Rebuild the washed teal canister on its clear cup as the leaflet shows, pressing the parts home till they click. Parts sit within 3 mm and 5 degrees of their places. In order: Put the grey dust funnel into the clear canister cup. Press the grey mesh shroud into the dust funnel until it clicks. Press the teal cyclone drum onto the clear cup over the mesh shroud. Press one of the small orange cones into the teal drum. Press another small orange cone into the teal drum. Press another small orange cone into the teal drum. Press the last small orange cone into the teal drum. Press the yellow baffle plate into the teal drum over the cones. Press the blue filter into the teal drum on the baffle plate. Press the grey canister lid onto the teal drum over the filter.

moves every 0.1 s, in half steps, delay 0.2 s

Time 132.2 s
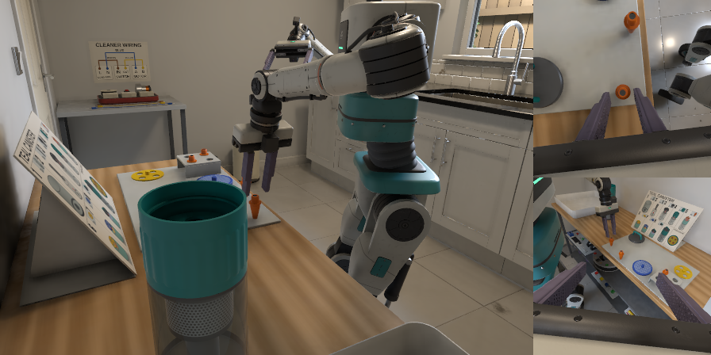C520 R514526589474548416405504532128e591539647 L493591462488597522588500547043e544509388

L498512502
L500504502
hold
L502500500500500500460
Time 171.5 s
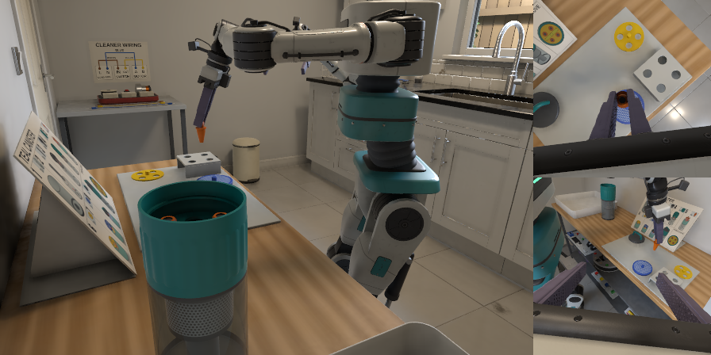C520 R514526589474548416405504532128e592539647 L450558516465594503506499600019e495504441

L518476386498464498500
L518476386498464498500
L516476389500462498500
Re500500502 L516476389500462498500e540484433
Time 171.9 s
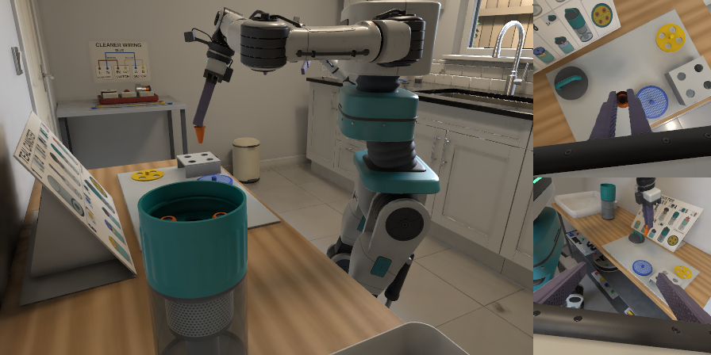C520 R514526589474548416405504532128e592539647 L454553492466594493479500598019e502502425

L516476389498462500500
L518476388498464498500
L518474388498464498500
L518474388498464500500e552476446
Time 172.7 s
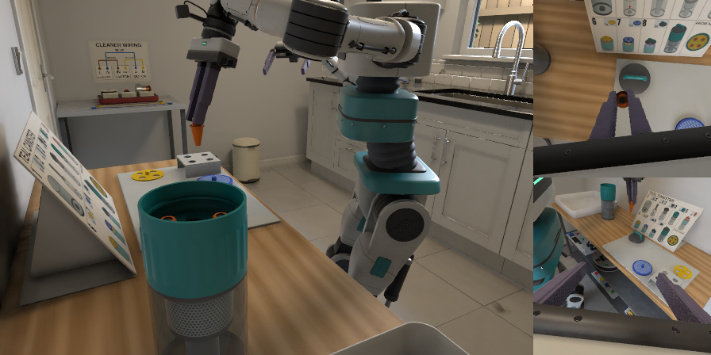C520 R514526589474548416405504532128e591539648 L463541441476594476429500570019e523495399

L519474390498464500500
L519474390498462500500
L519474392498464500500
L521474392498464500500
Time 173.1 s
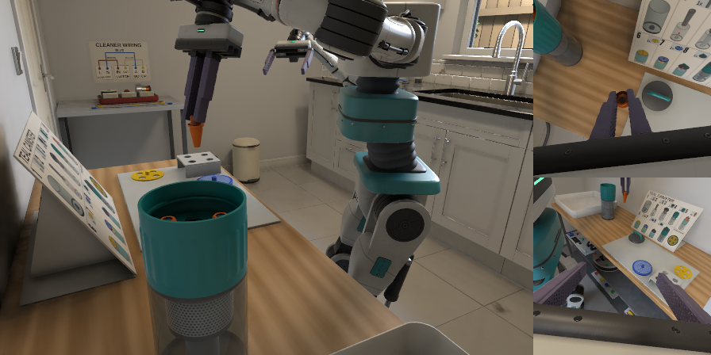C520 R514526589474548416405504532128e591539648 L467535417484594470412500548019e533495393

L521474392498464500500
L521478390498464500500e529492488
L519482390498464500500e527486490
L519484390498464500500e524488492
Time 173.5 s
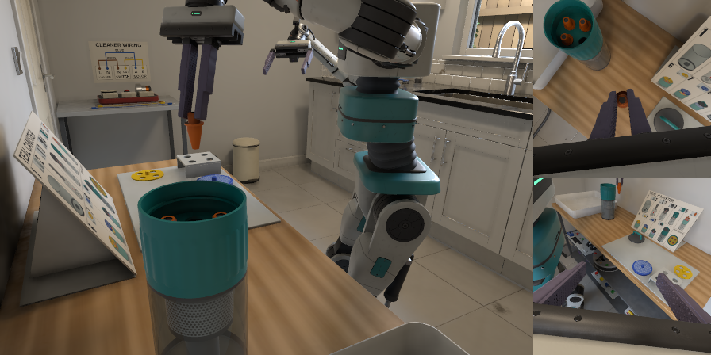C520 R514526589474548416405504532128e591539648 L471530396492594467403500526019e540495389

L521488390498464500500
L521492390498466500500
L519496394498468500500
L514498417496472502500
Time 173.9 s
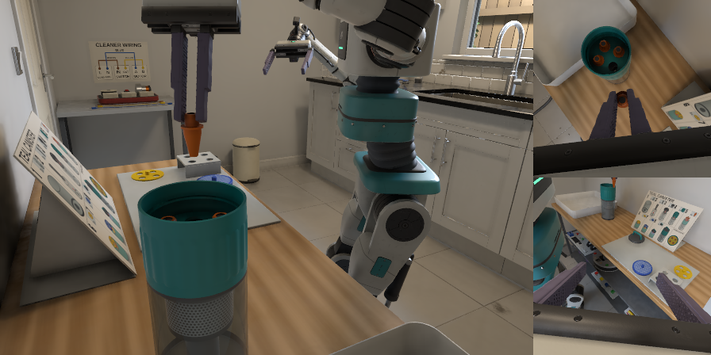C520 R514526589474548416405504532128e591539647 L475527372501594466400501499019e543493388

L508500441496480502500
L504500470
L499500492498498500500
L498498500
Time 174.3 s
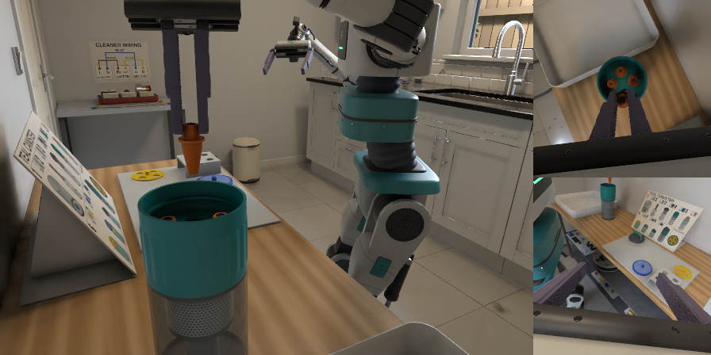C520 R514526589474548416405504532128e591539647 L479527356507594467402500480019e543493389

hold
L500502500
L500518500
L498538500
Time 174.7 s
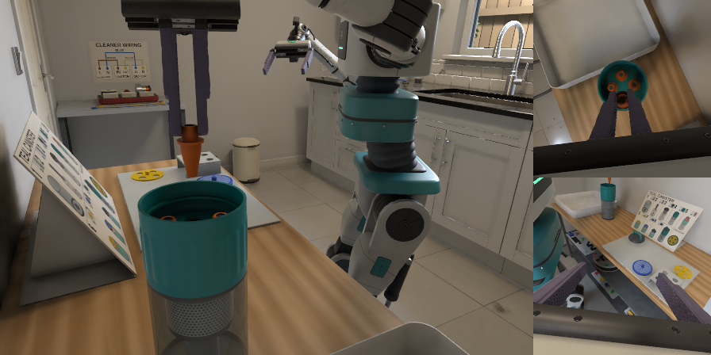C520 R514526589474548416405504532128e591539648 L479527356507594466402500480019e543493389

L498562500
L500576500
L500574502
L500564500
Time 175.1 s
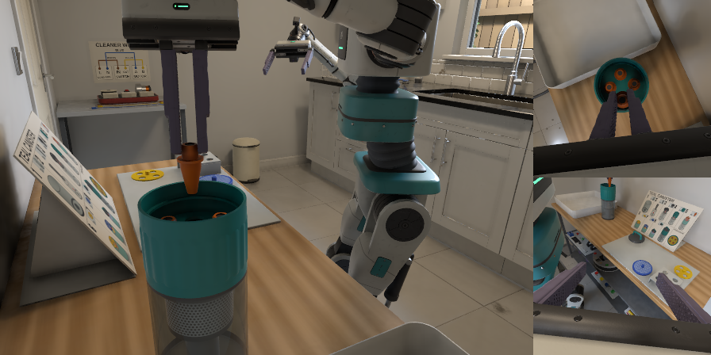C520 R514526589474548416405504532128e591539648 L478537356507594466402500480019e545496387

L500554500
L500548500
L500540500
L500532500
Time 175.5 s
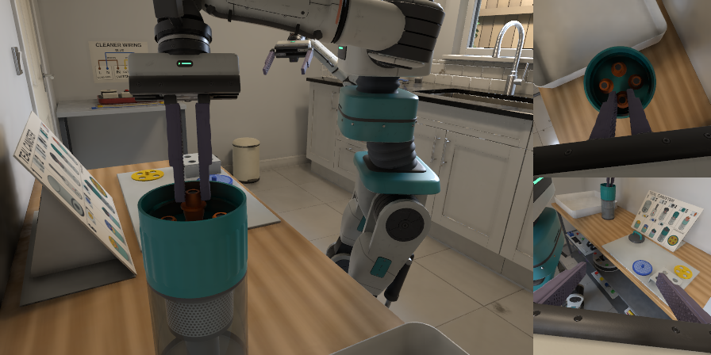C520 R514526589474548416405504532128e591539648 L478551356507594466402500480019e548499386

L500526500
hold
L500526498504502498500
hold
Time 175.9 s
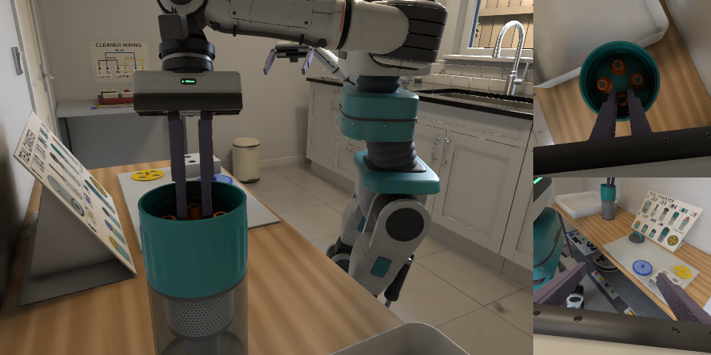C520 R514526589474548416405504532128e591539647 L479553356506593465402499480019e548499386

hold
L498512498502502498510
L498502500502502498508
L500500500
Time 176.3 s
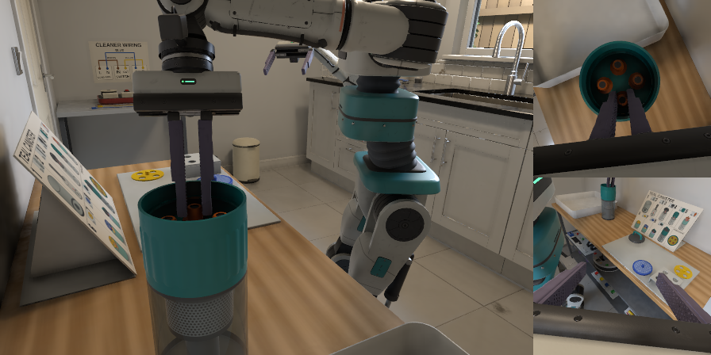C520 R514526589474548416405504532128e592539647 L478553356507594465402500480019e548499386

L500500500
hold
hold
hold
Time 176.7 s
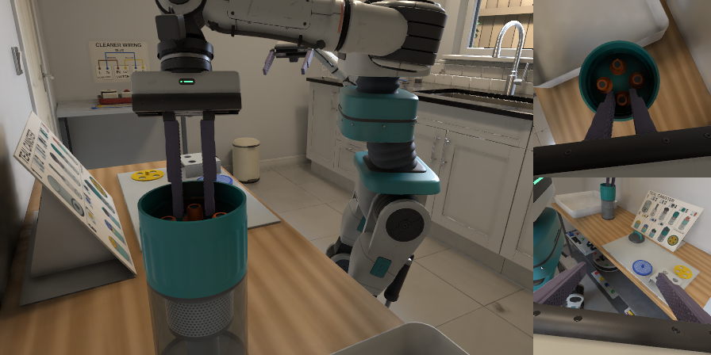C520 R514526589474548416405504532128e591539648 L478553356507594466402500481027e548499386

hold
L500474500
L498446502500500500508
L493422513500502500500e482480507
L486414525500506500500e477474510
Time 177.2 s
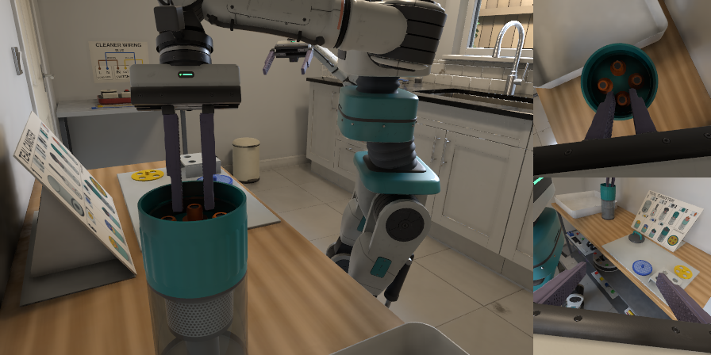C520 R514526589474548416405504532128e591539648 L478548356507594466402500481027e547498387

L470440554498518500500e477480510
L454478583498530500500
L443498598498536500500
L443502600498536500500
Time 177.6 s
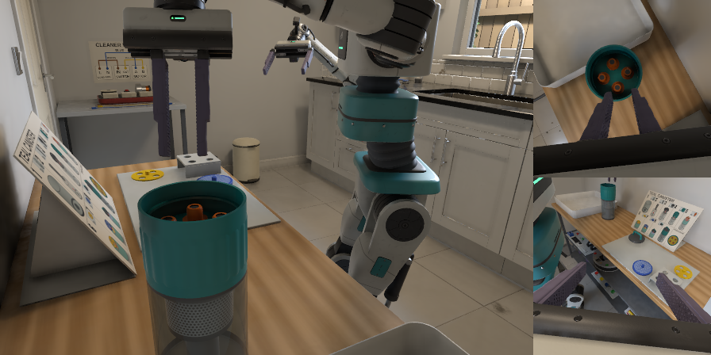C520 R514526589474548416405504532128e591539648 L470535370500594465400499498035e542494389

L443504600500536500500
L443506598500536502500
L445512598500538502500
L445518600500538502500
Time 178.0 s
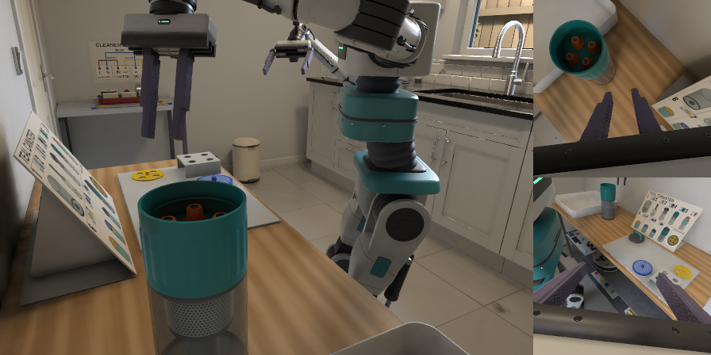C520 R514526589474548416405504532128e591539648 L459536389491593464402499521035e534493392

L445524598500536500500e460492527
L444530596498536500500
L446536594498536502500
L448542594500538502500
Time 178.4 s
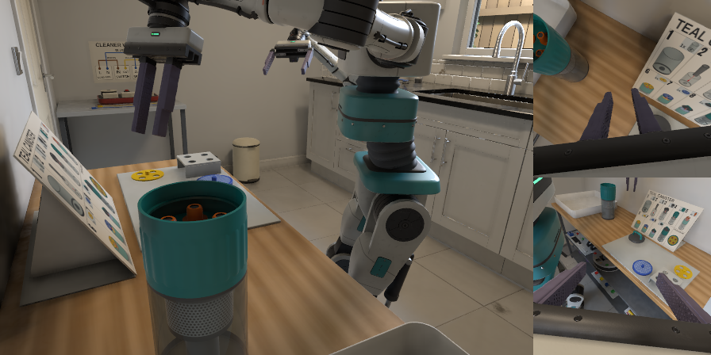C520 R514526589474548416405504532128e591539648 L447541410481593467412499547035e525492398

L450548592500538502500
L450552590500536502500
L452556587500536502500
L452556587500538502500
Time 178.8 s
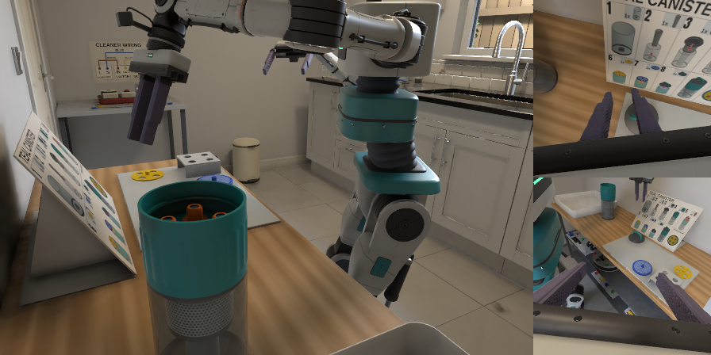C520 R514526589474548416405504532128e591539648 L434552433471592474431499572035e516495406

L452558587500538502500
L452556587498536502500
L452556589498536502500
L452556589500538504500
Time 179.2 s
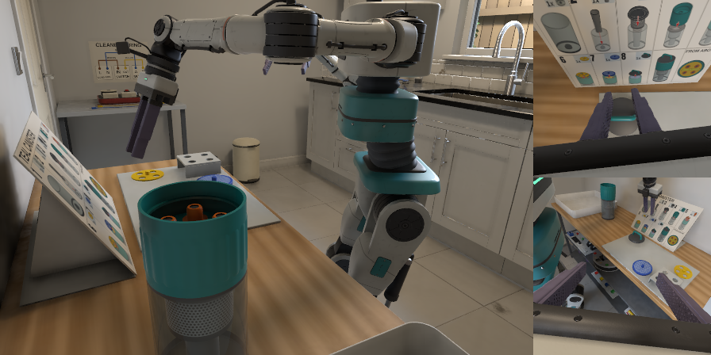C520 R514526589474548416405504532128e591539648 L424565452465592481453500588035e507500416

L452556587500538504500
L454556587500536502500e472522560
L454556587498536502500
L456552583498534502500
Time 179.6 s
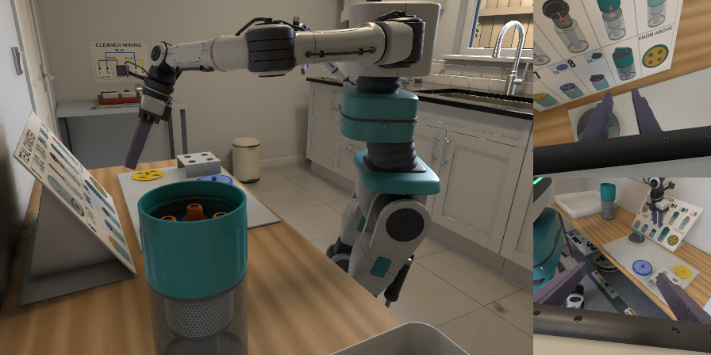C520 R514526588474548416405504532128e591539648 L415576469461591491476500597035e500506429

L464544567500528502500
L473530546500520504500
L486514523500510502500
L494504506500504502500
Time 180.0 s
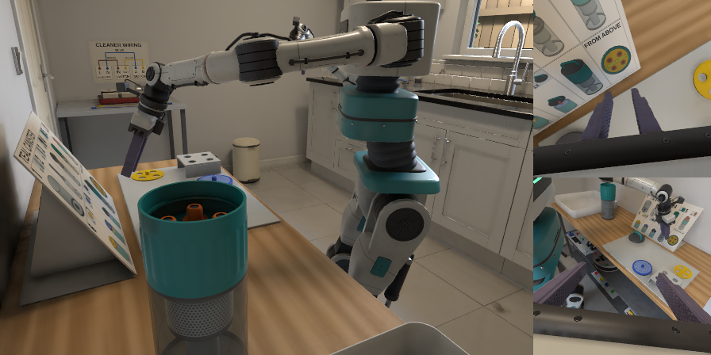C520 R514526589474548416405504532128e592539647 L407586484459591498497501600035e496511442

hold
hold
hold
hold
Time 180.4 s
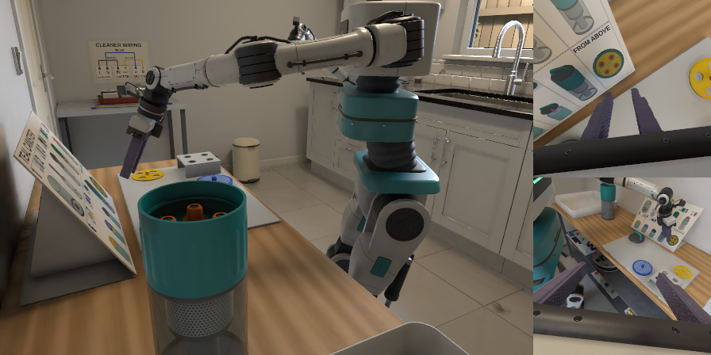C520 R514526589474548416405504532128e592539647 L407586485458591499499501600035e496512443

B500500496
B500500483
B500500465
L500498506 B500500449
R502500504 B500500440
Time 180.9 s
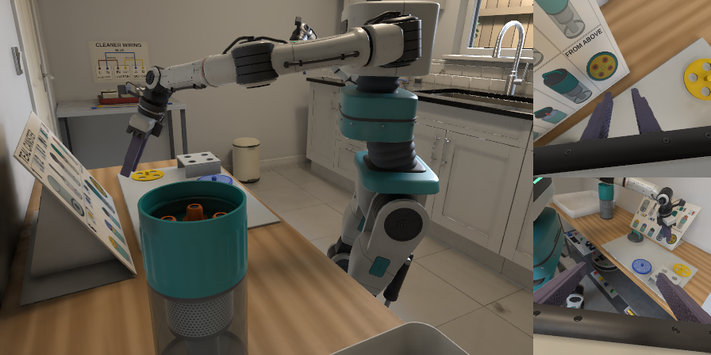C520 R518526592470548418407504537128e598539647 L405586494458591502504500600035e492512448

B500500438
L500500500 B500500442
B500500452
L500500498 B500500467
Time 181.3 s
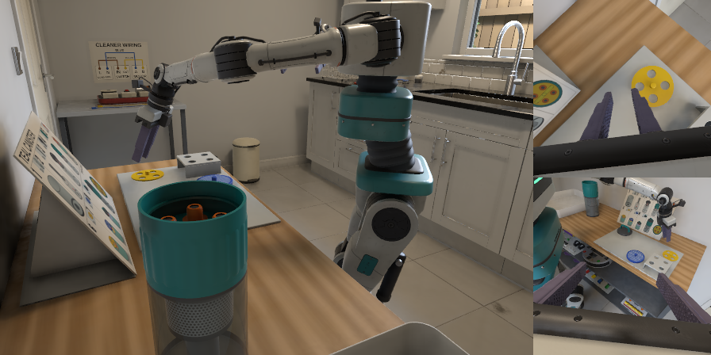C520 R534526605454548426416504555128e621539643 L404586532459591510524501597035e480512467

B500500485
R498500496 L498500494
hold
hold
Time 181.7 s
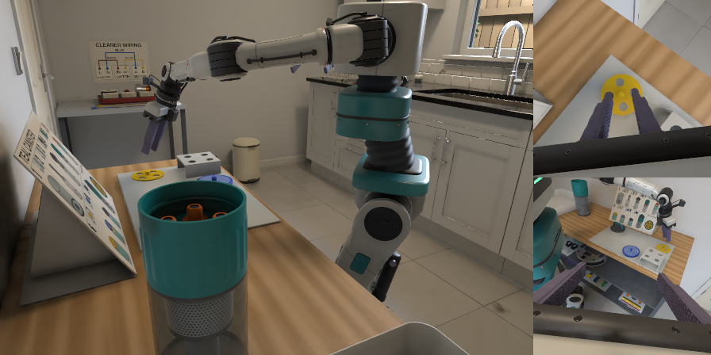C520 R537526607451548428419504558128e629539641 L404586539459591511528501596035e477512473

L502500502
hold
hold
L498514500
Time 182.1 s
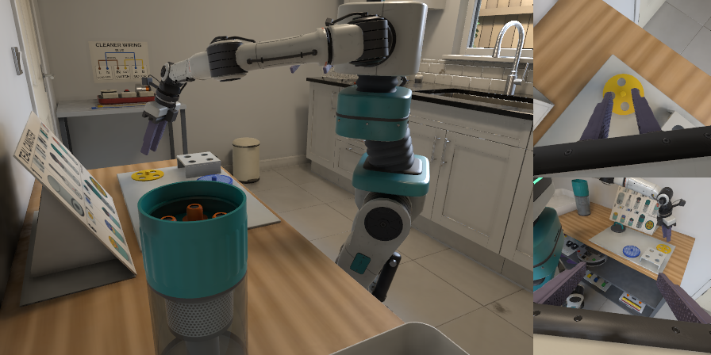C520 R537526607451548427419504558128e628539641 L404586539459591511528500596035e477512473

L496528500
L496546500
L494556500
L492558501
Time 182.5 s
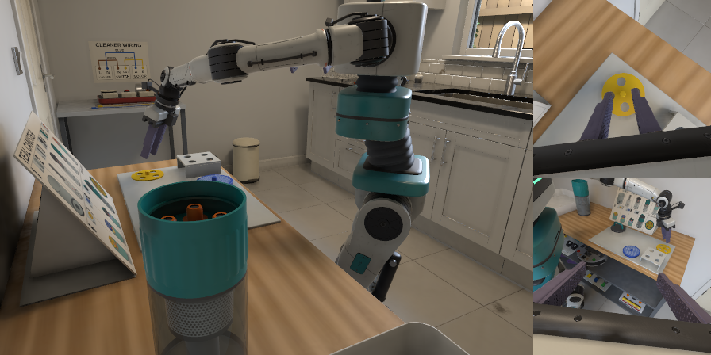C520 R537526607451548427419504558128e628539641 L404593539460591511528500596035e478515474

L488550503
L488538503
L488526503
L492512503
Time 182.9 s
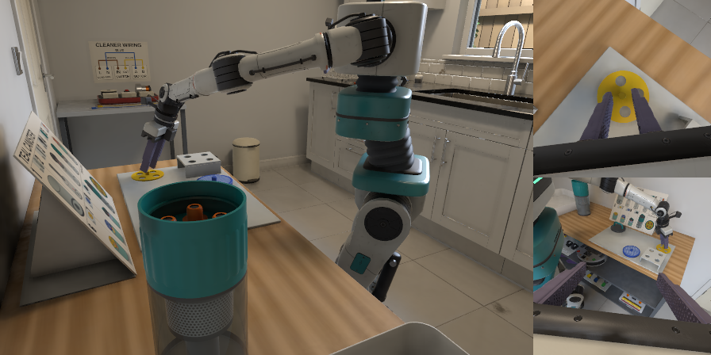C520 R537526607451548428419504558128e628539641 L401603539460591511528500596035e480521480

hold
hold
L500500498500500500466
hold
L500500500
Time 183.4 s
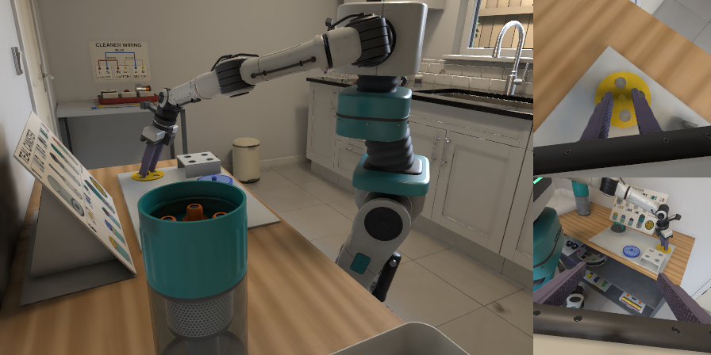C520 R537526607451548427419504558128e628539641 L401604539459591511528500596035e481522482

hold
hold
hold
hold
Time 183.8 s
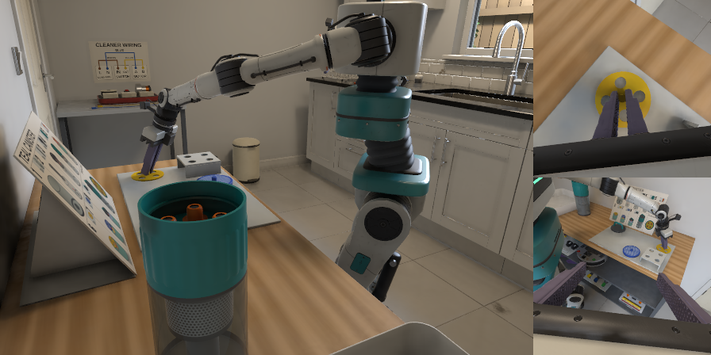C520 R537526607451548427419504558128e628539641 L401604539459591511528500596012e481522482

hold
L500476500
L502450496500498500500
L506426478500494500500
L515416459500488500500
L526424434500480498500
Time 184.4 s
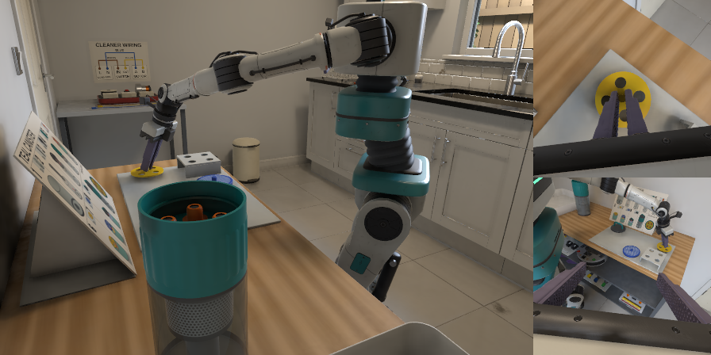C520 R537526607451548427419504558128e628539641 L401595537459590511526501597012e479517476

L534440413500472498500
L538452405500468498500
L538454403500468498500
L538454403500468498500
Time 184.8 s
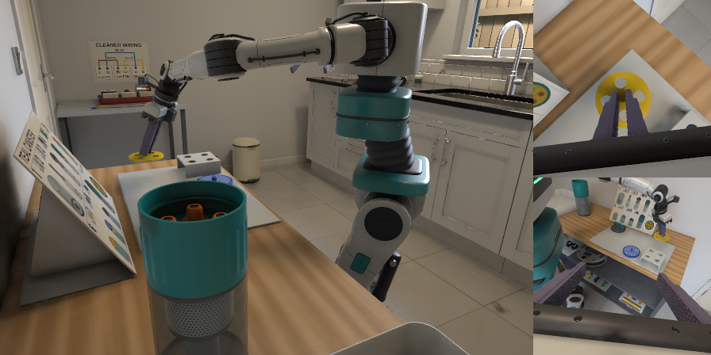C520 R537526607451548427419504558128e628539641 L407582523457590504511500599012e478508457

L537454401498466498500
L538456403498466498500
L538456403500466498500
L539458401500466498500
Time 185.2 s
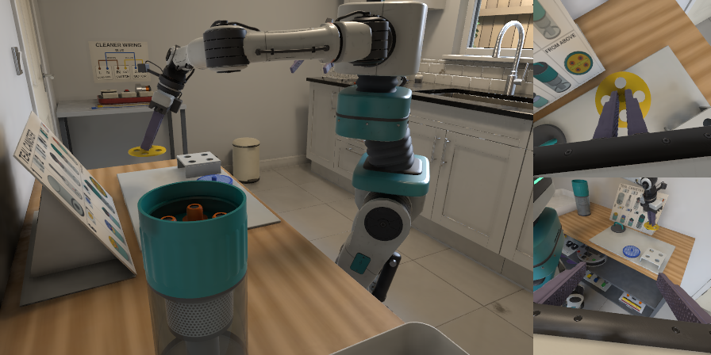C520 R537526607451548427419504558128e628539641 L416570500458590493484500599012e482503440

Re500500500 L539458401500468498500e534476438
L539460401498468498500
L541462401498466498500
L541464401500466498500
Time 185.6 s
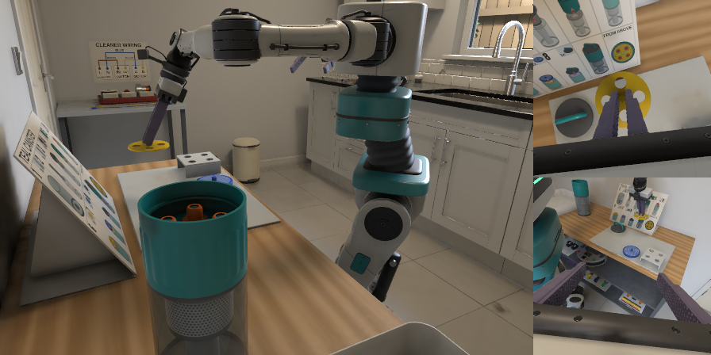C520 R537526607451548427419504558128e628539641 L423562481460590485463500593012e489499425

L541464399500466498500
L541466397500466498500
L541468399498468500500
L543470399498468500500
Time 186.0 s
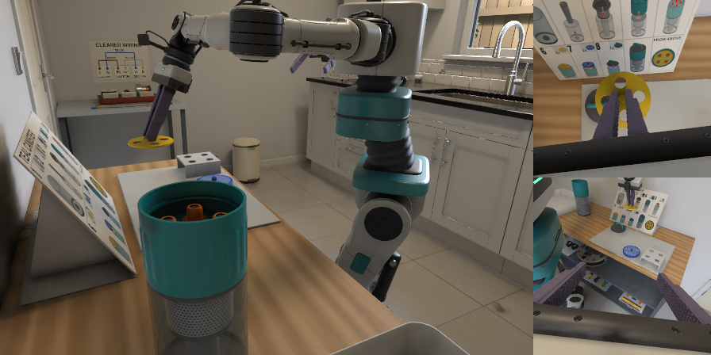C520 R537526607451548427419504558128e628539641 L433554460465591476442500581012e499498413

L543472399500466498500
L543474399500466498500
L543476399498468500500
L543476399498468500500
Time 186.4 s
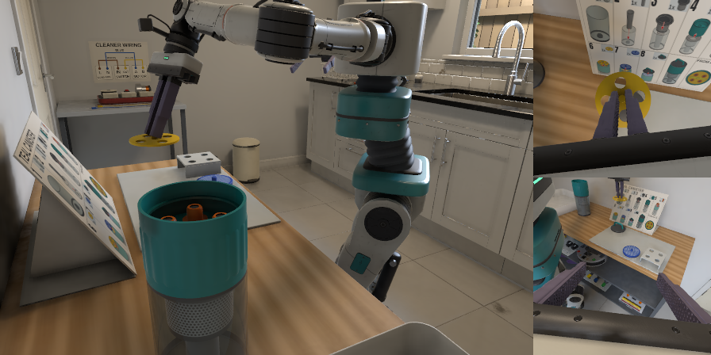C520 R537526607451548427419504558128e628539641 L443547435473591467422500562012e511498403

L543478397500468498500
L543482397500468498500
L543484399498468500500
L543484399498468500500
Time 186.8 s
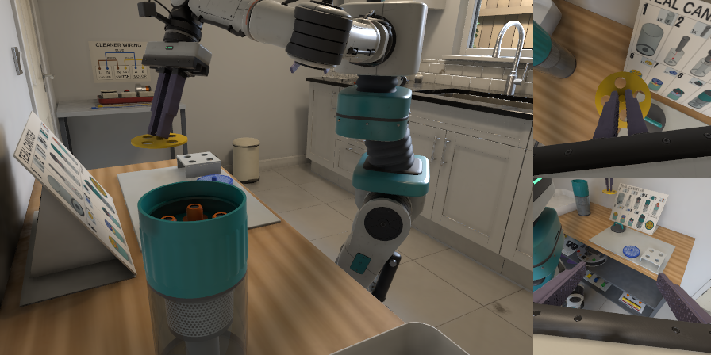C520 R537526607451548427419504558128e628539641 L451543416481591463410500545012e524500397

L545486399498468500500e545512485
L545488399498468500500e541514487
L543488399500468500500e538512491
L543490401500468500500
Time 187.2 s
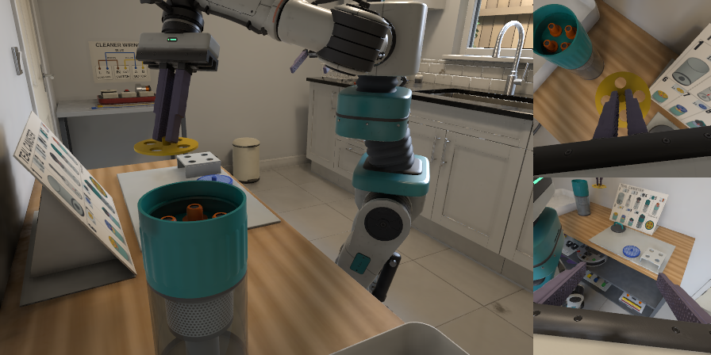C520 R537526607451548427419504558128e628539641 L461540394490591459402500522012e534502393

L545496401498468500500
Re500500498 L545498401498468500500e532484494
L542498405498470500500e526472496
Re502496498 L533498424498476500500e520472497
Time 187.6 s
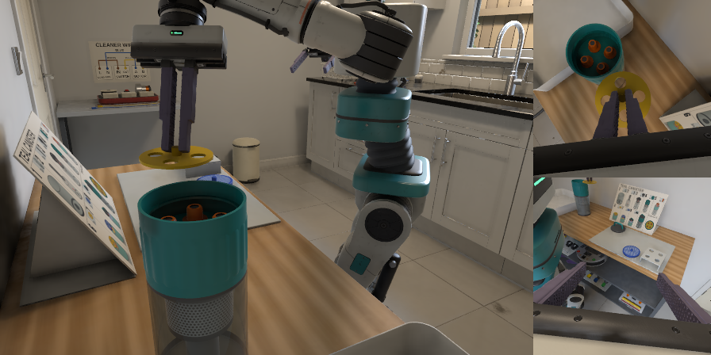C520 R537526607451548427419504558128e628539641 L472538369502591458400500494012e541502391

L522498446498484500500e512480499
L512498473498492500500e506490500
hold
hold
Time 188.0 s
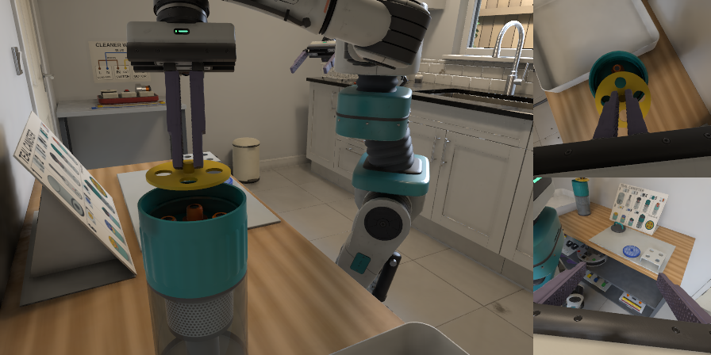C520 R537526607451548427419504558128e628539641 L478538357508591458402500481012e544497391

hold
L505502480
L509506461
L511516461
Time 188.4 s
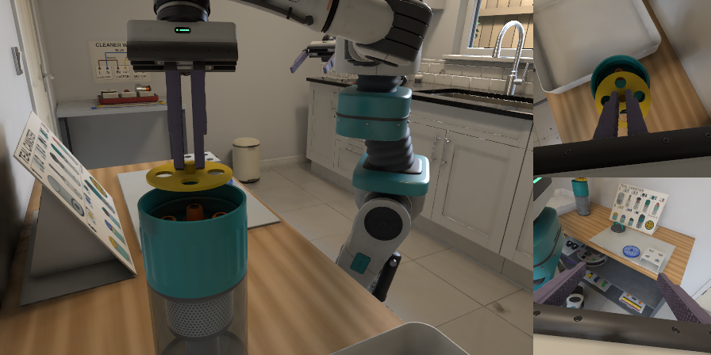C520 R537526607451548427419504558128e628539641 L478538356508590458402500481012e545497391

L508526473
L503534486
L502540496
L500544500
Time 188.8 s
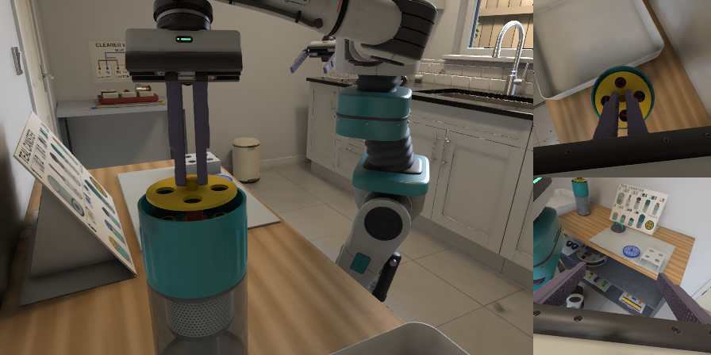C520 R537526607451548427419504558128e628539641 L480542349508590458402500481012e547497391

L500544500
L500542500
L500536500
L500528500
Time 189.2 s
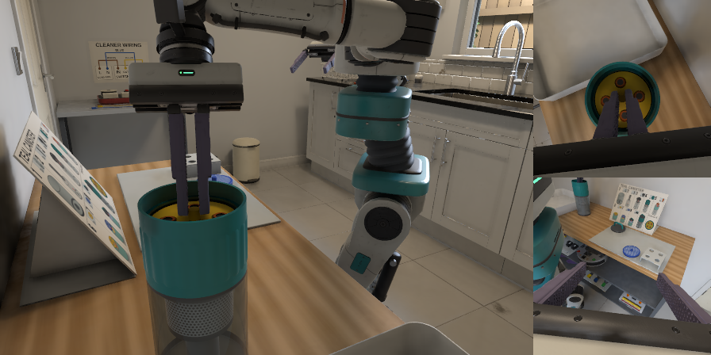C520 R537526607451548427419504558128e628539641 L480552349508590458402500481012e548497391

hold
hold
L500514500506500498510e498508500
L498504500506500498505e496508500
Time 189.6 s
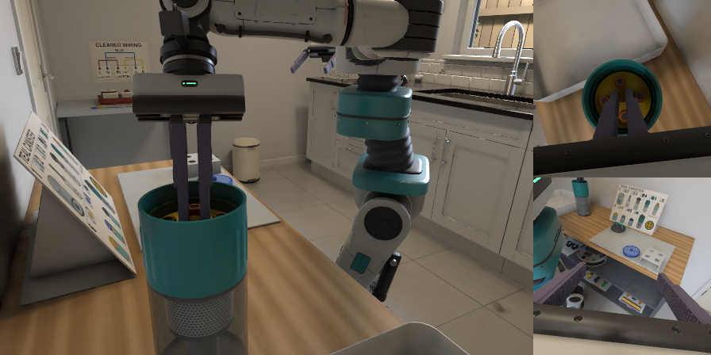C520 R538527608451548427419504558128e628539641 L480552349507590456402498481013e548497391

L498502500
hold
L500500502
hold
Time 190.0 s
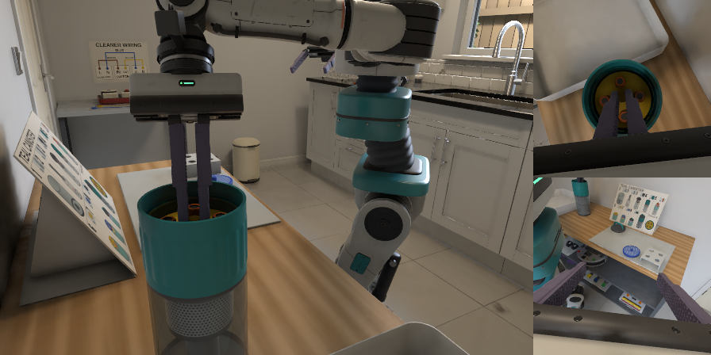C520 R537526607451548427419504558128e628539641 L480552349508590458402500481018e548498391

hold
hold
L500476500
L500450502500500500519
L499426512500502500500
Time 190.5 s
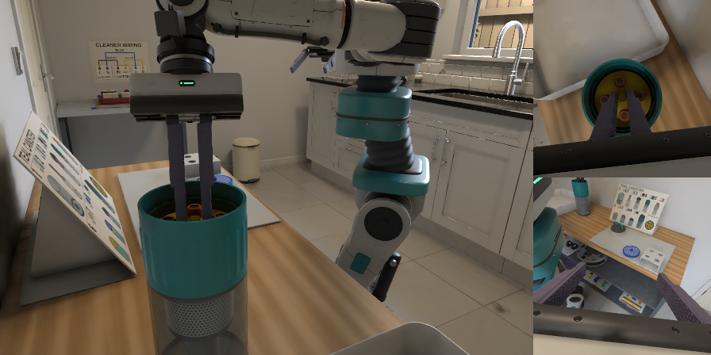C520 R537526607451548428419504558128e628539641 L480550349508591458402500481018e548497391

L496418528500508500500
L492444561500520498500e508478501
L488478591500530498500e520468501
L487498607500534498500e524462502
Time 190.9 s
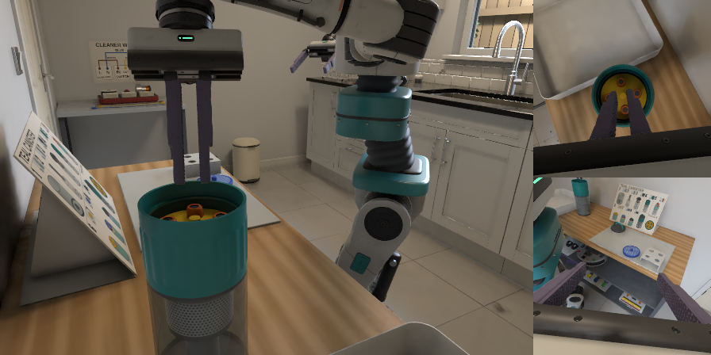C520 R537526607451548427419504558128e628539641 L479536356505591458401500488018e548495391

L486502611502536498500e520456505
L488506613504538496500e510464505
L488506613504538498500
L488510613504536498500
